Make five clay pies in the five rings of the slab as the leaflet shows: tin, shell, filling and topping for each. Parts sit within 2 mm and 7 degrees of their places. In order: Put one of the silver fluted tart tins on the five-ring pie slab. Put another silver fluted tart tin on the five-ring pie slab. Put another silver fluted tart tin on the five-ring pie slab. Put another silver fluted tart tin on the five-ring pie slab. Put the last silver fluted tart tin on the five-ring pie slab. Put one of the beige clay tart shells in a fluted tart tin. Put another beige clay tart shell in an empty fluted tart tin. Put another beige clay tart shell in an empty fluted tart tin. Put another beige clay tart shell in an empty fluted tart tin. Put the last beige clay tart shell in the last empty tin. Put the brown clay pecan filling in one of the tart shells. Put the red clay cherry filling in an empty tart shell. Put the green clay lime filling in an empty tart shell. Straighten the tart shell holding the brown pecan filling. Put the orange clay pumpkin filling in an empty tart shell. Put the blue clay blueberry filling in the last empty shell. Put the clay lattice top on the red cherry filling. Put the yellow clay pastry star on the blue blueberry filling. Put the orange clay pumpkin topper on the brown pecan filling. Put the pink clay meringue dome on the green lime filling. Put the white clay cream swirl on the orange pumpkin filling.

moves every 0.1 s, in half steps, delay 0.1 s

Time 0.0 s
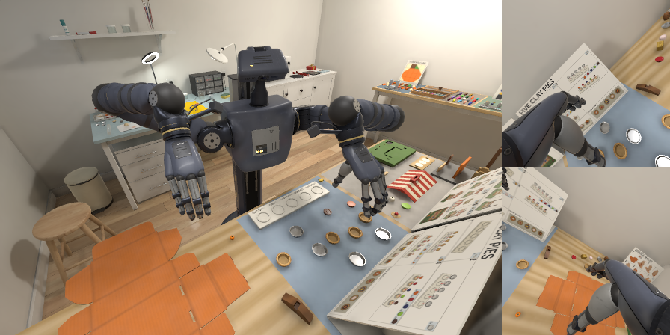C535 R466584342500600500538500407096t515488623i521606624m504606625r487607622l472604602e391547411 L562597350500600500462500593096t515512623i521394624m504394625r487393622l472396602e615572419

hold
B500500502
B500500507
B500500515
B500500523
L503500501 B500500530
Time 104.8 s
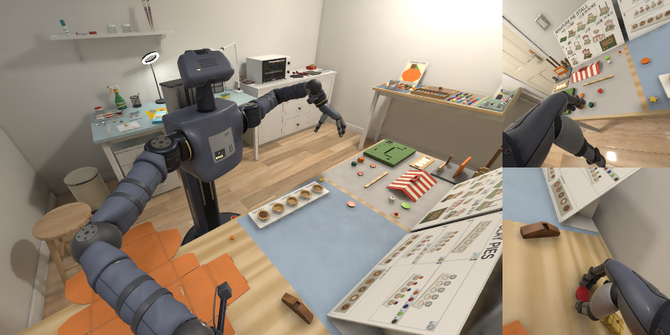C535 R499652274501600500598499480027t515523625i524564626m506566626r490540566l479539560e410601322 L591614481500600500412500548096t515512623i521394624m504394625r487393622l472396602e536593561

R500474500t501508499r500500497l501500497e499484498
R501458502t501506499r500500497
R505442513l500501498
R510432526m500497499r500501498
R519436553
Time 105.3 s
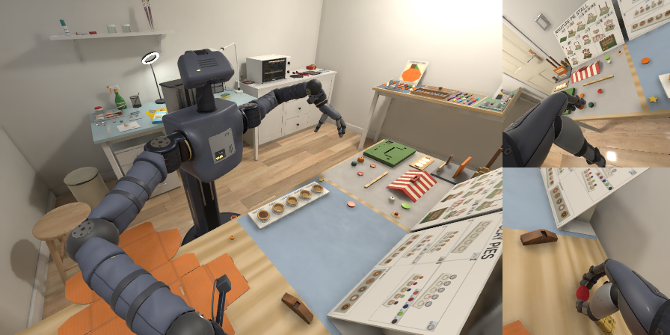C535 R499644275500600500598500480026t515525625i524565625m506567625r490540562l479539556e409597322 L591614481500600500412500548096t515512623i521394624m504394625r487393622l472396602e536593561

R528450577
R534470592
R536486598e499488498
R536496600t500507499i500496500l500500499e506488500
R536498600r500501499e512494498
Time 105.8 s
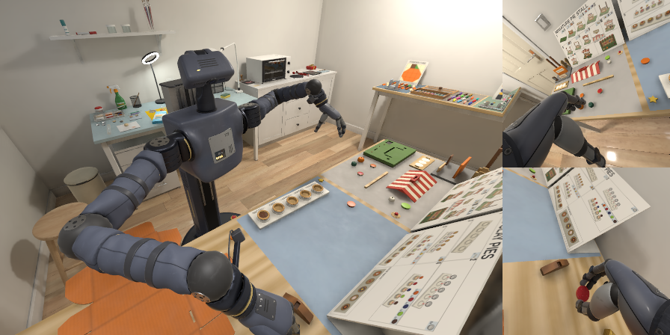C535 R507633295500600499598500480026t515525625i524565625m506566625r490541561l479540556e408593322 L591614481500600500412500548096t515512623i521394624m504394625r487393622l472396602e536593561

R536500600e518496498
R536500600i499496499e526494497
R536500600e533494497
R535500600e542492498
R536500600e551496499 Le498496501
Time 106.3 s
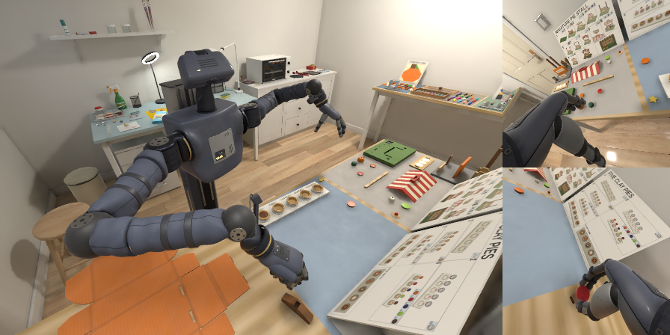C535 R517633321500600500598500480026t514525625i524565626m506566625r490542560l478540555e413591321 L591614481500600500412500548096t515512623i521394624m504394625r487393622l472396602e536593561

R536500600e555496499
R536500600
R535500600
R537500601
R536500600
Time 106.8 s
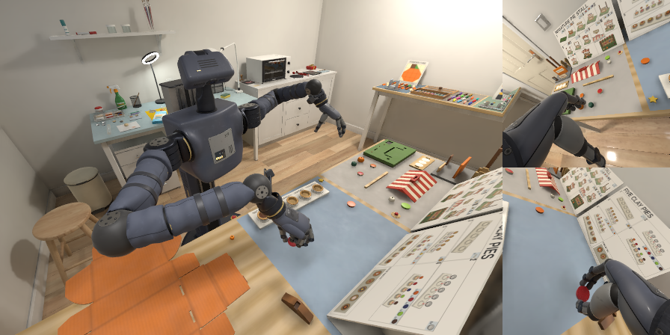C535 R528633348500600500598500480026t514525625i524565626m506566625r490542560l478540555e429590321 L591614481500600500412500548096t515512623i521394624m504394625r487393622l472396602e536593561

R536500600e587488521
R536500600e589486527
R536498600e588490532
R535500600e588494538
R535500600e589492546
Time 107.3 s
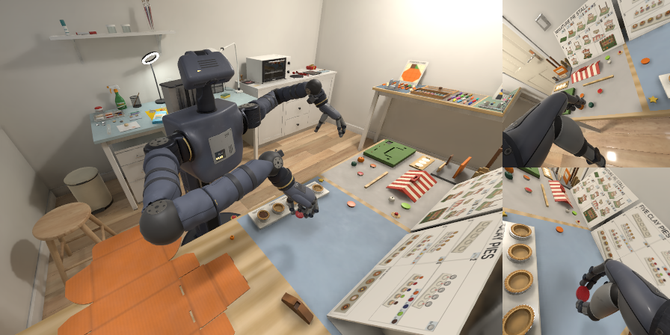C535 R538633374500600500598500480026t514525625i524565626m506566625r490542560l478540555e452588326 L591614481500600500412500548096t515512623i521394624m504394625r487393622l472396602e536593561

R536500600
R536500600
R536504598
R532516586
R525528569e553508551
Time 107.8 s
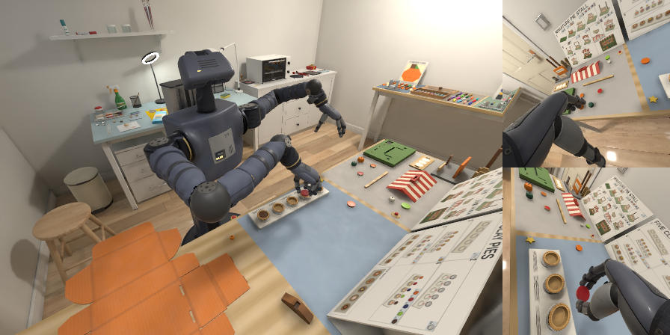C535 R548634401500600500598500480026t514525625i524565626m506566625r490542560l478540555e475587340 L591614481500600500412500548096t515512623i521394624m504394625r487393622l472396602e536593561

R514538544t502507499m500498500
R507542519
R499534504
R500520500
R500510500
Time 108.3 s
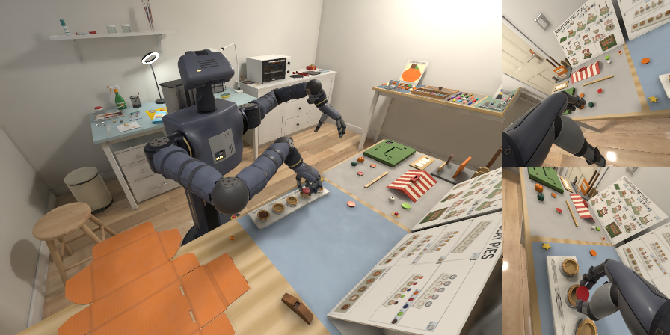C535 R552643411500600500598500480026t515525625i524565626m506566626r490542560l478540555e483591348 L591614481500600500412500548096t515512623i521394624m504394625r487393622l472396602e536593561

hold
hold
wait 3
Li501500500r500508501l500502501
Li502500500m501500500r500538496l502520507
Li502500500m502500500r502563471l505551498
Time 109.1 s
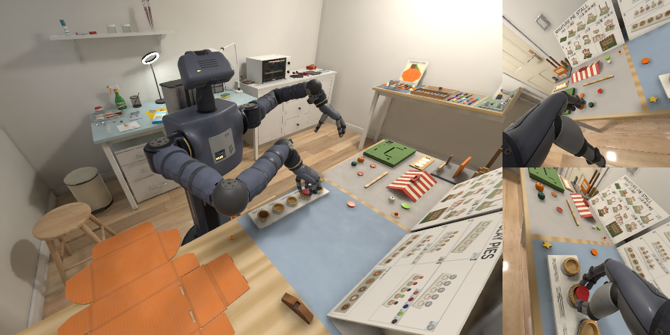C535 R552644411500600500598500480026t515525625i524565626m506566626r490542560l478540555e483592348 L591614481500600500412500548096t515512623i521394624m504394625r488395622l472396603e536593561

Lr502552450l507561471
Lr502524452l505540452
Lr501504474l502513463
Ll500499486
Ll501500498
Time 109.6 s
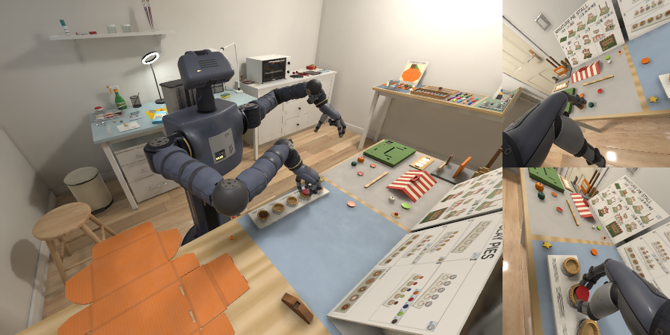C535 R552644411500600500598500480026t515525625i524565626m506566626r490542560l478540555e483592348 L591614481500600500412500548096t515512623i523394624m506394625r490460569l479462565e536593561

R500502500t500503499i500498499m500499499 L501500497t500492501i501511501m500508500r500500499l500499497
R498504501t501500500i500499500m500499500 L504502494t500488501i501515501m500512500
R499506503t500499500i500502500m500502500 L512504485500498500500t500487501i500513500m500512500
Rt500498500i500503500m500503500 L518506472500496500500t500488500i500511500m500512500
R500498500t500496500i500504500m500505500 L529510457500494500500t500487500i500512500m500512500
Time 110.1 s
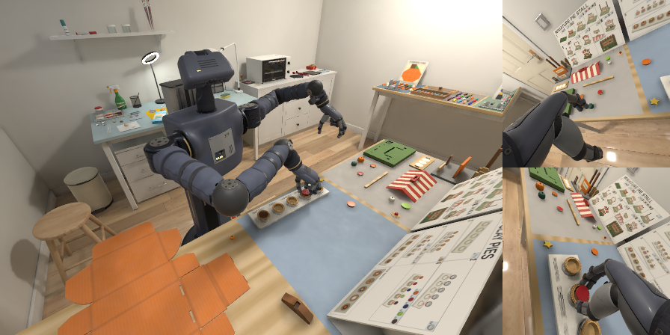C535 R552645411500600500598500480029t515523625i524566626m506567626r490542560l478540555e483592348 L593614478500600500412500547076t515499624i524410625m506406625r490460566l478461560e538593560

R499492498t500494500i500509500m500506500r500499501l500500501 L539514443500494500500t500488500i500512500m500512500
R499480498t500497500i500507500r500500502l500499502 L549518431500492500500t500489500i500505500m500511500
R499466498500502500500i499503500r500500502l501499504 L556520420500490500500t500497500i500503500m500505500
R490454484500506500500r500500502 L560522414499490498500t500497500i500502500m500504500
R474450465500508500500t500501500r500500502e473468474 L561522412499490498500t500499500
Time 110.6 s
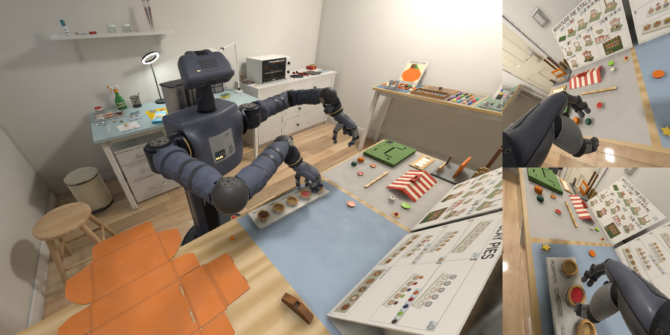C535 R552639411501600500598499479040t515519625i524574626m506574626r490542562l479539558e483591348 L604619461499600500409499541048t515485624i524422625m506422625r490460566l478461560e554592547

R457456441501512502500r499500502l500500501e454468457 L561520412499490498500t500491499i499506499m500505499r500499498l501500498
R444468423501516502500l500500501e436482442 L561520412499488498500t500498500i500502500m500501500r500499500l501500500e561500412
R438480412500516500500r500499501e424490438 L561520412501488497500t500501500i500499500m501499500
R435486411500516500500r500499501e416494439 L561518412501490497500r500500501
R433486411500516500500e412498445 L562520413499490498500m500499500
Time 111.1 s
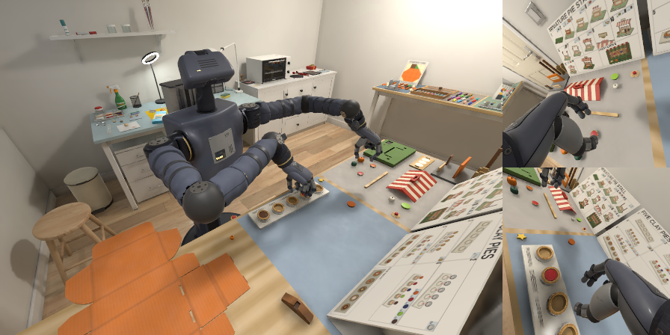C535 R539630393501600500594499467039t515520625i523574626m506574626r490541565l479539559e470585336 L621624437499600500405499532042t515482624i524425625m506424625r490459566l479461560e571592523

R432486412501516502500r500499501e408496453 L562522413499490498500
R430488415499516503500r500500501e403494457 L562522413499490498500
R429488415498516501500e396500461 L562522413499490498500
R427488416500516500500e391502470 L562522413499488498500
R424488419501516502500e387504476 L561526416499488498500
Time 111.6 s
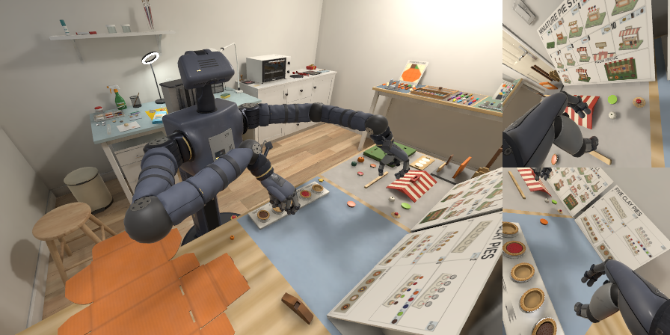C535 R519627370501600500588499453039t515520625i523574626m506574626r490540566l479539559e444584324 L637631414499600500403499523044t515483624i524424625m506424625r490460566l479461560e578593495

R422486422501516502500e386500486 L555536422499490496500
R421486424501516502500 L547546436499492496500
R420486427498516501500 L535552457499492498500
R416486428498516501500 L521548475499494498500
R413486432501516502500 L511540490499496498500
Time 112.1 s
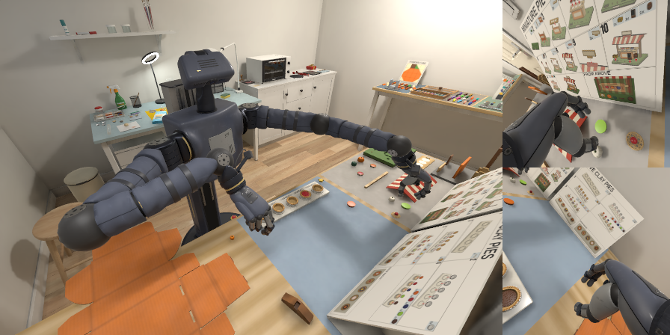C535 R498624350501600500580499440039t515520625i523574626m506574626r490540566l479539560e412585322 L648642396499600500401499515044t515483624i524424625m506424625r490460566l479461560e575596466

R412486434501516502500 L506526498
R411486437500516500500 L503514501499498498500
R410488439500516500500
R406488441499516503500
R405488443499516503500
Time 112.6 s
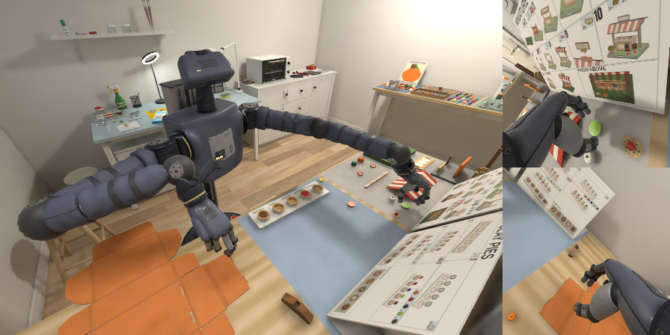C535 R474620334501600500571500429039t515520625i523574626m506574626r490540566l479539560e381590332 L649647396500600500401500513044t515483624i524424625m506424625r490460566l479461560e574599462

R403486446500516500500
R402486448500516500500e422522571
R401486451500518500500e434526571
R402488453501518502500e443526566
R402488453501516502500e449522565
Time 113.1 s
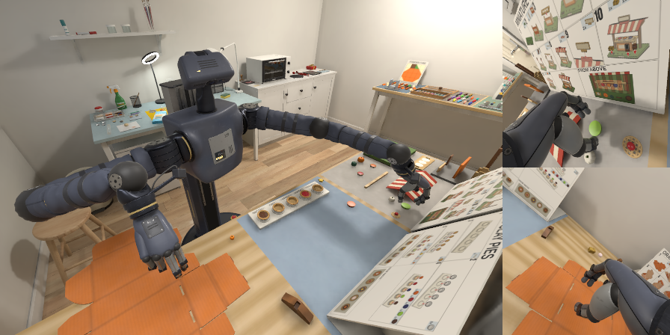C535 R447617320501600500559500419039t515520625i523574626m506574626r490540566l479539560e359595350 L649647396500600500401500513044t515483624i524424625m506424625r490460566l479461560e574599462

R400488454499516503500e457520563
R408488459498514501500e469518554
R424490466500512500500
R444492476500510500500
R462496484
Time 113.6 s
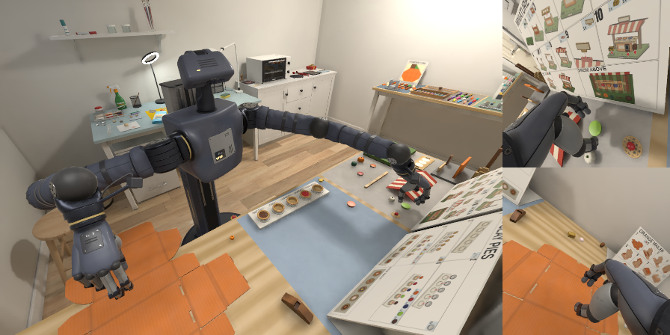C535 R424614310501600500548500412039t515520625i523574626m506574626r490540566l479539560e349600366 L649647396500600500401500513044t515483624i524424625m506424625r490460566l479461560e574599462

R478498491500504500500
hold
hold
hold
L498516501t500495500i500505500m500505500
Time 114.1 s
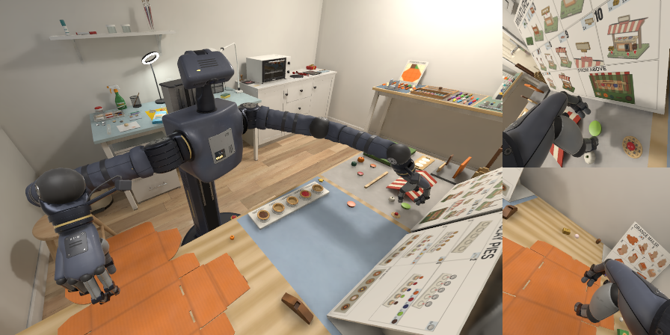C535 R420613308501600500546500411039t515520625i523574626m506574626r490540566l479539560e347601369 L649647396500600500401500513044t515483624i524424625m506424625r490460566l479461560e574599462

L496530501
L496530501t500495500m500505500
L498518501t500496500i500504500m500505500
L500508500t500496500i500504500m500505500
Lt500496500i500504500m500505500
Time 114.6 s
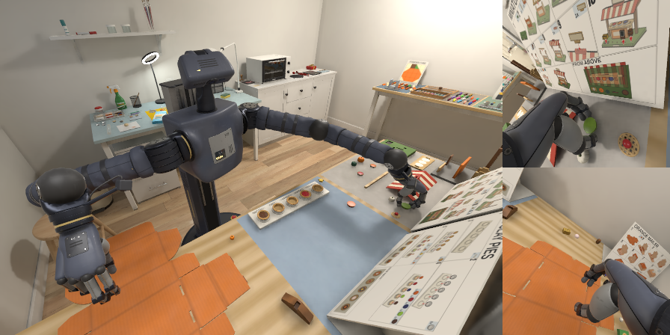C535 R420613308501600500546500411039t515520625i523574626m506574626r490540566l479539560e347601369 L648652396500600500401500513031t515477624i524430625m506431625r490460566l479461560e574602463

Lt500496500i500504500m500505500
Lt500501500i500505500m500505500
L500496500t500496499i500501499m500501499r500500499
L500490500t500494499r500500497l500500498
L500474500t501491498i500501499m500501499
L498458501500504500500r500500497l500500497
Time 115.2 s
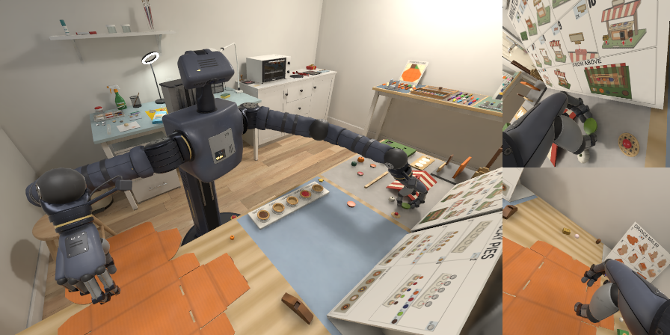C535 R420613308501600500546500411039t515520625i523574626m506574626r490540566l479539560e347601369 L648652396500600500401500513027t515476624i524433625m506434625r490460565l479461559e574601463

L485442499500510500500t500494499m500503499r500500497
L470432498500514500500t500495499i499504500m500504499l500500498
L440438499500518500500e515474558
L416454499500520500500r500499498l500499498e514480567
L399474499500520500500
